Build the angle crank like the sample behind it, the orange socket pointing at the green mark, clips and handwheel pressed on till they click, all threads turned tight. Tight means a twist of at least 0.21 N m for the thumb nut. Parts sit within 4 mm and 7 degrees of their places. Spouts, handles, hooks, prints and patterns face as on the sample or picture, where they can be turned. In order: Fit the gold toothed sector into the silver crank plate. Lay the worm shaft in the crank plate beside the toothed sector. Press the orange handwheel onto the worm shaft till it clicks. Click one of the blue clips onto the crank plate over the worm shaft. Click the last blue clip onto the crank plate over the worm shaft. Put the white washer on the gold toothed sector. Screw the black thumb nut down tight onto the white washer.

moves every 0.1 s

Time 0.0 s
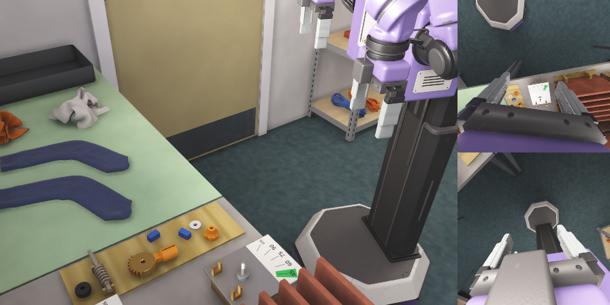C536 R553601508500600500480500598094e556546592 L566607421500600500520500402094e604532493

hold
Le506497496
Le514493490
Le522489484
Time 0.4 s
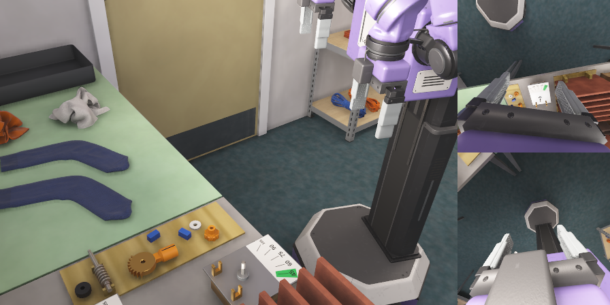C536 R553601508500600500480500598094e556546592 L566607421500600500520500402094e605531492

Le523489483
hold
hold
hold
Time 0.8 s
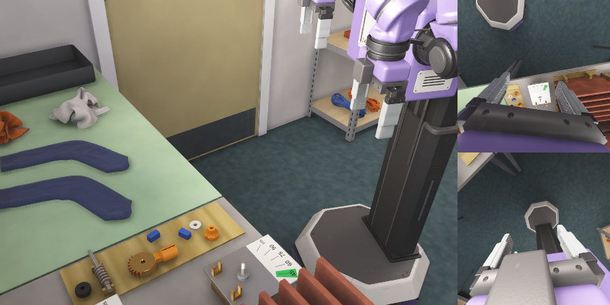C536 R553601508500600500480500598094e556546592 L567607420500600500520500402094e611528488

hold
hold
hold
hold
B505500500
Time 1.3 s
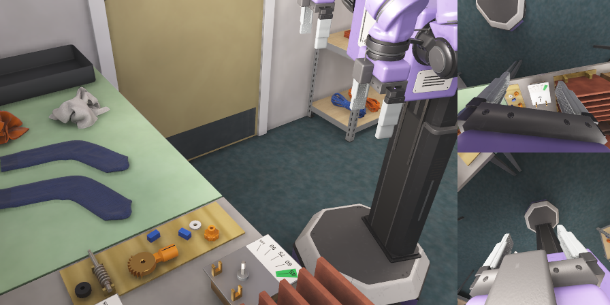C536 R553601508500600500480500598094e556546592 L567607420500600500520500402094e611528488

B515500499
B527500498
B538500498
B548500497
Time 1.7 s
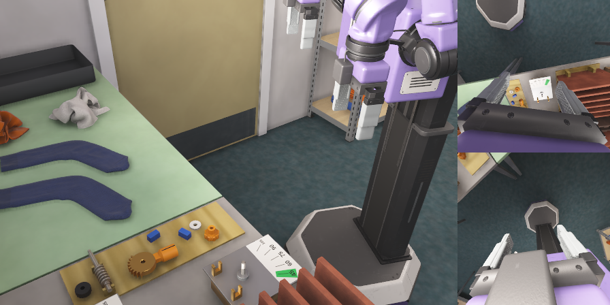C536 R545600507499600500480500598094e546546591 L557607419500600500520500402094e601528486

B557500496
B563500496
B567500496
B569500495
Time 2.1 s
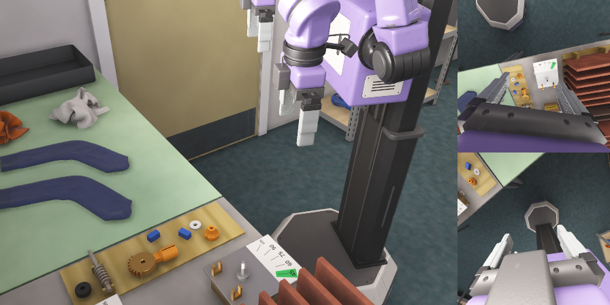C536 R515601502500600500481500598094e522546586 L527607414500600500519500402094e576528481

B569500495
B567500496
B562500496
B556500496
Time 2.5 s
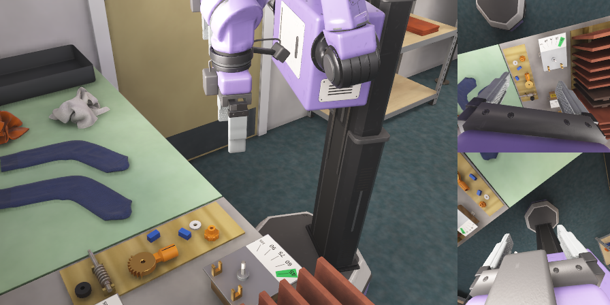C536 R487601498500600500482500598094e495546582 L498607410501600500518500402094e547528476

B548500497
B538500497
B527500498
B515500499
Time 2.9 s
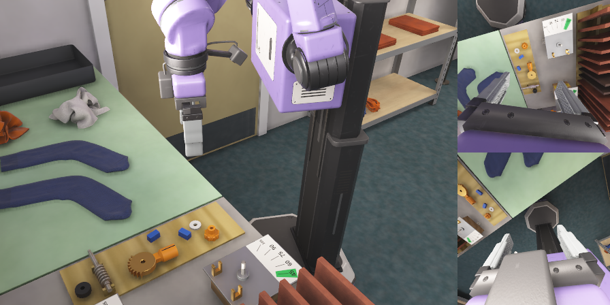C536 R472601496500600500483500599094e479546580 L482608408501600500517500401094e531528474

hold
hold
hold
hold
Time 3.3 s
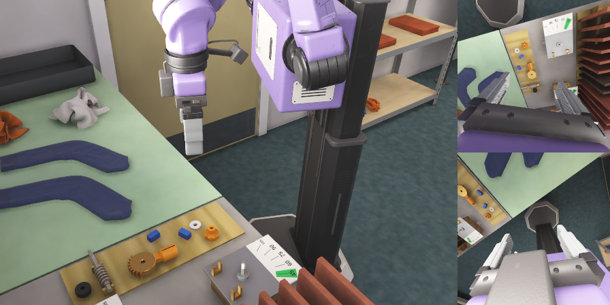C536 R473600496500600500483500599094e478546580 L483607408500600500517500401094e529528474

hold
hold
hold
hold
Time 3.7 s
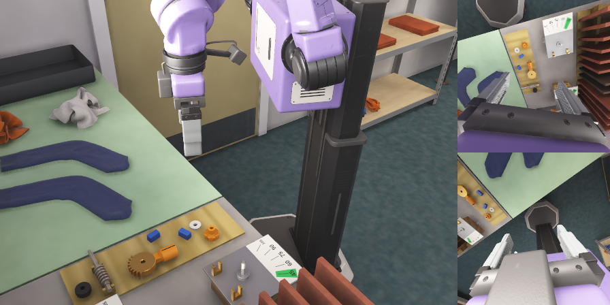C536 R473601496500600500483500599094e478546580 L483607408500600500517500401094e529528474

hold
L500502501500500499500
L499508504502501497500
L499517508503503493500e493501490
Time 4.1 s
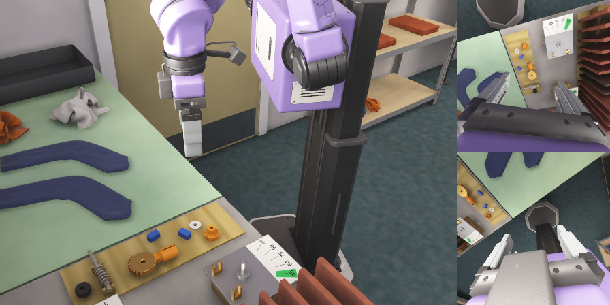C536 R473601496500600500483500599094e478546580 L483608408502600501517500401094e529528473

L499527514506505488500e489502482
L500537519507507483500e484504475
L501546525509509479500e479506468
L503553531510512476500e475510462
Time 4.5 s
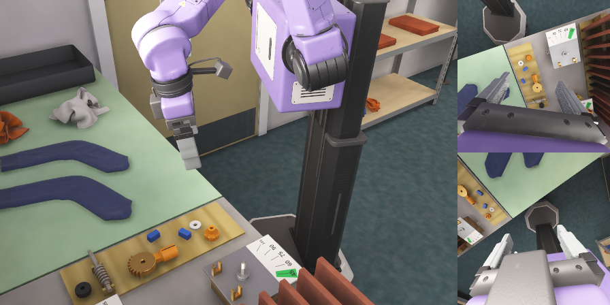C536 R473601496500600500483500599094e478546580 L483620414520598508510506401094e524529467

L505557537511515474500e472514456
L506559541512517474500e470520451
L507558543511519475500e469526446
L506556545511520477500e470532442
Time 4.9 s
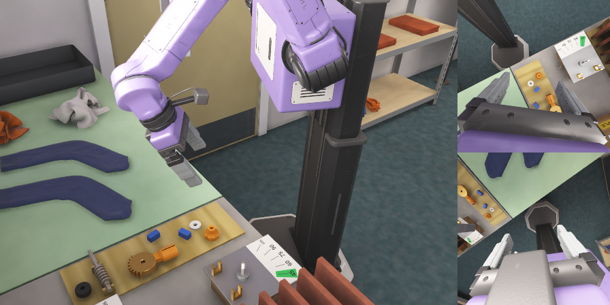C536 R473601496500600500483500599094e478546580 L485638427549586512494517402094e515535452

L504552546510521480500e472539439
L499547545509521486500e476545437
L493542542508520492500e482551437
L486536538507516499500e489556438
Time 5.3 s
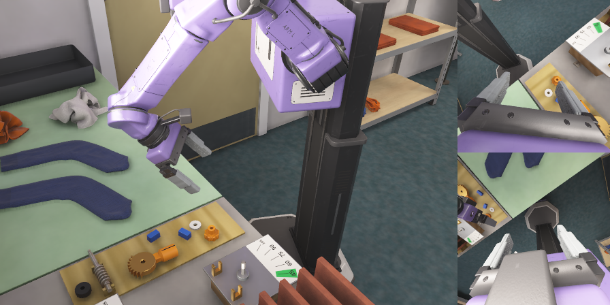C536 R473601496500600500483500599094e478546580 L485653441565576507476529407094e507548434

L478530532506512505500e496559440
L471523523504506511500e505560442
L464517511501499516500e513561445
L459511498498491520500e522559449
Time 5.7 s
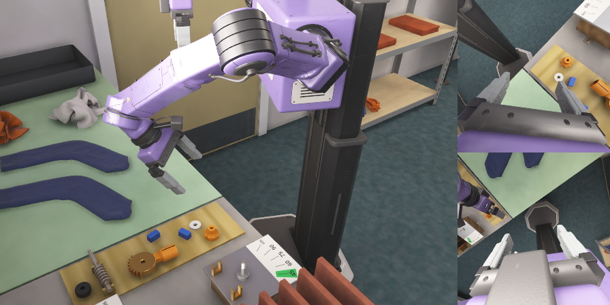C536 R473601496500600500483500599094e478546580 L476661448557582505466529410094e506566416

L456506483496484522500e530557453
L456501469493477523500e536551459
L459496455491470523500e539546465
L464491444489465521500e541539471
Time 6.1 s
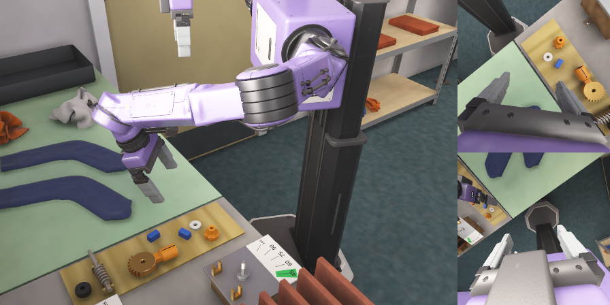C536 R473601496500600500483500599094e478546580 L462661439534593510484516403094e515583402

L471487437488462520500e542532476
L478485433488461518500e541525481
L485483433489462516500e539520485
L491483436490465513500e537516488
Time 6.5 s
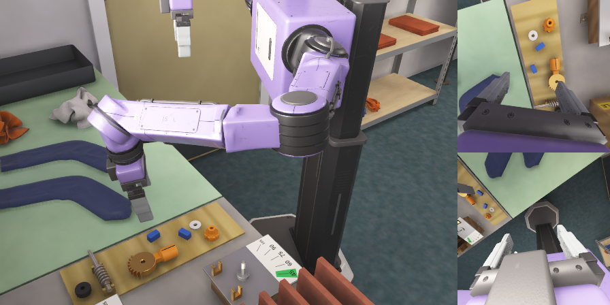C536 R473601496500600500483500599094e478546580 L455657419512599508523505403094e528592395

L497484442491469511500e531513491
L500486452492475508500e525509494
L502489463494481506500
L501493477496488504500
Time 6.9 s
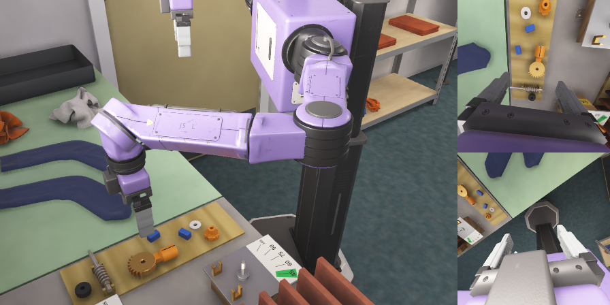C536 R473601496500600500483500599094e478546580 L455653404501600502548501412094e537596393

L501496488
hold
hold
hold
L500501500500500500474
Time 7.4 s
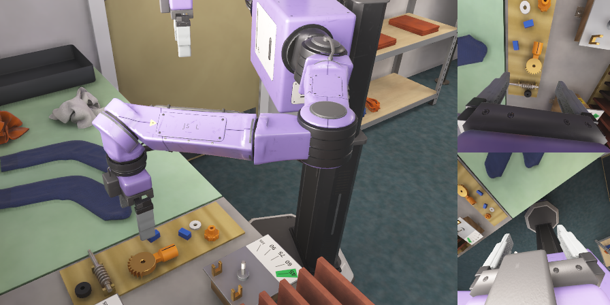C536 R473601496500600500483500599094e478546580 L455652402500600500551500414094e538596393

L500506500
L500513500
L500527501
L500539501
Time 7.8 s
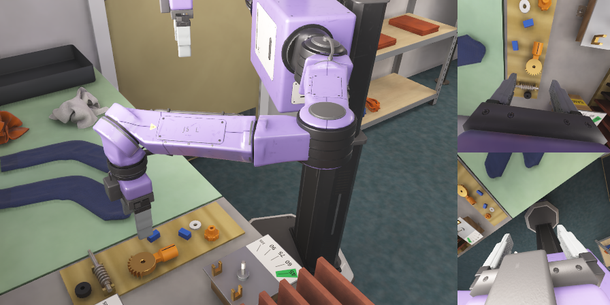C536 R473601496500600500483500599094e478546580 L455655402500600500551500414068e538596393

L500549501
L500551500499500500500
L500543500
L500532500
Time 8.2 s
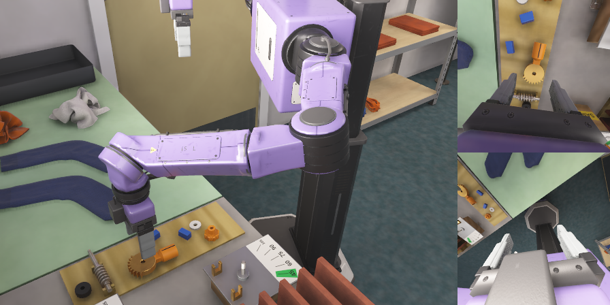C536 R473601496500600500483500599094e478546580 L455670402500600500551500414068e536599393

L501518500
hold
hold
hold
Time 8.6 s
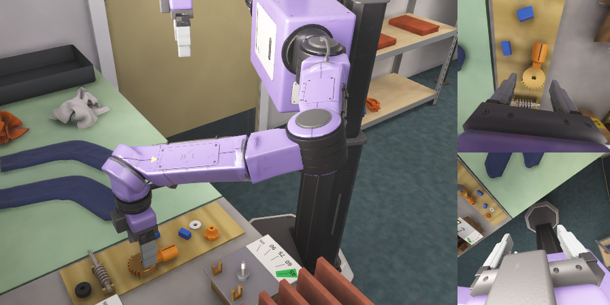C536 R473601496500600500483500599094e478546580 L455675402500600500551500414068e536599393

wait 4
L500506501
L501513501500501500500
L502521501
L502524500e498508501
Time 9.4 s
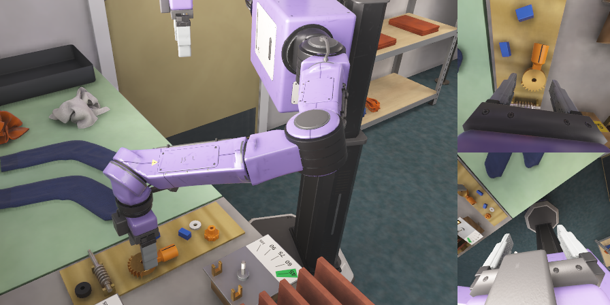C536 R473601496500600500483500599094e478546580 L455678402500600500551500414068e535600393

L501523500500501501500
L501520500
L500513501
L500507501
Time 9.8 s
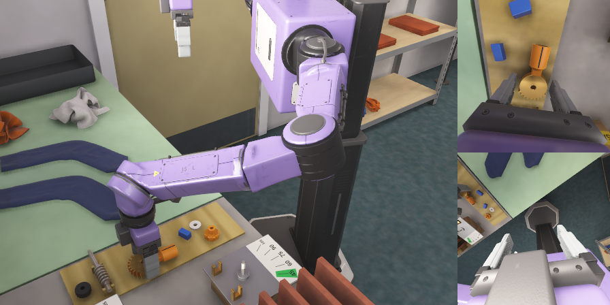C536 R473601496500600500483500599094e478546580 L455685402500600500550500413068e535602393

L500503501500500500500
L500501500500500500460
L500500500500500500460
L500499500500500500460
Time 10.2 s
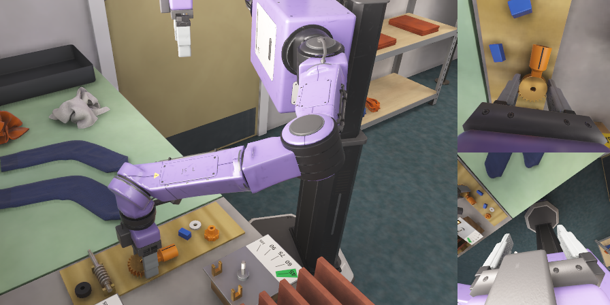C536 R473601496500600500483500599094e478546580 L455685402499600500550500413054e535602393

L500499500500500500490
L500499500500500500490
L500499500500500500490
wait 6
L500499501
hold
L500498501
hold
hold
L500493501
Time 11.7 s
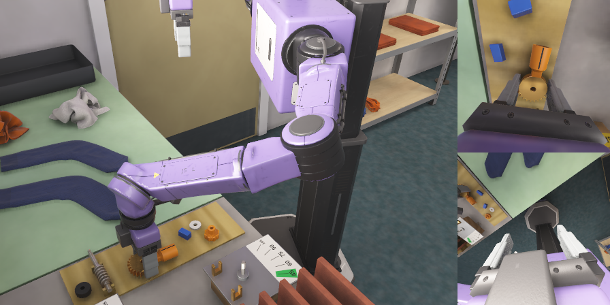C536 R473601496500600500483500599094e478546580 L455685402499600500550500413054e535602393

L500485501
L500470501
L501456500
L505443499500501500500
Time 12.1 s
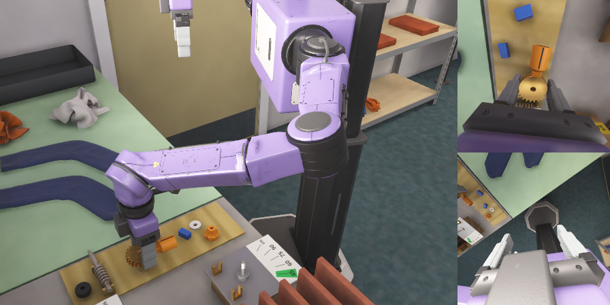C536 R473601496500600500483500599094e478546580 L455676402499600500550500413054e536601393

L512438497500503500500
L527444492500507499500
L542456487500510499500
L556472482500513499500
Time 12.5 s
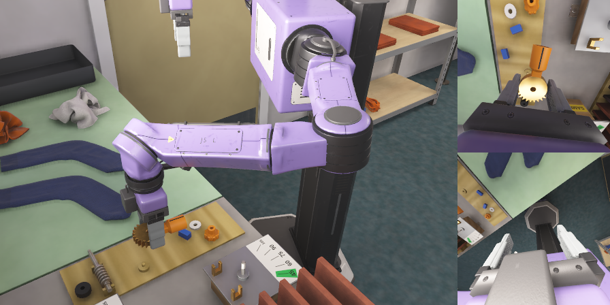C536 R473601496500600500483500599094e478546580 L464660399499600499544500410054e545598392

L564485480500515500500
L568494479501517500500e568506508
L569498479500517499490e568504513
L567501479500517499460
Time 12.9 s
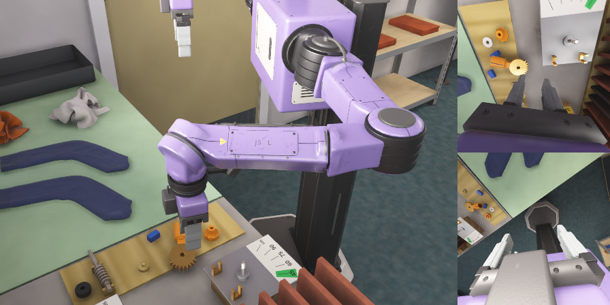C536 R473601496500600500483500599094e478546580 L484657393498600500527500404021e566599394

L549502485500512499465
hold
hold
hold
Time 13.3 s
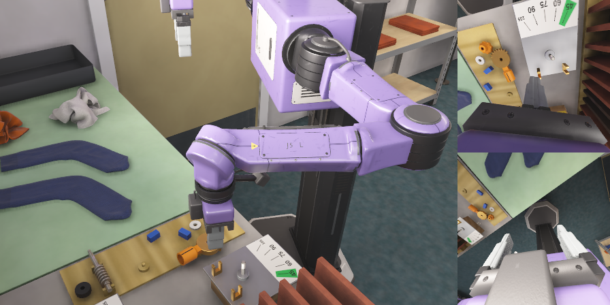C536 R473601496500600500483500599094e478546580 L493657390499600500519500402000e578600397

hold
hold
L500494501500502500500
L500490502500504500540
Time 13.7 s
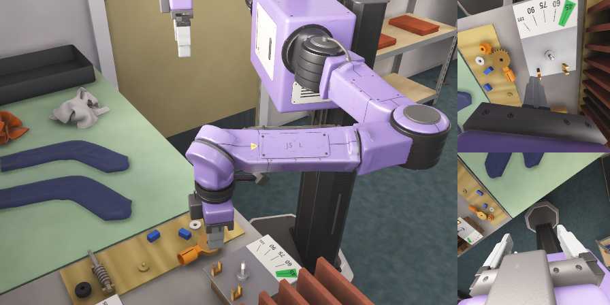C536 R473601496500600500483500599094e478546580 L493657390499600500519500402003e578600397

L498489506499511500540
L498493509498517500540
L497497512498522501526
L498500513498525501500
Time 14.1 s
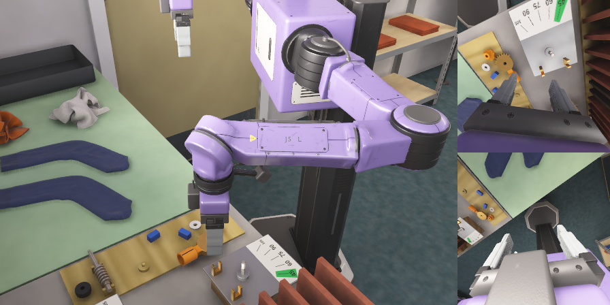C536 R473601496500600500483500599094e478546580 L493655392498600499501499400066e578600397

L497502513498526500500
L497503513498526500500
L497503513498526500500
L497503513498525501500
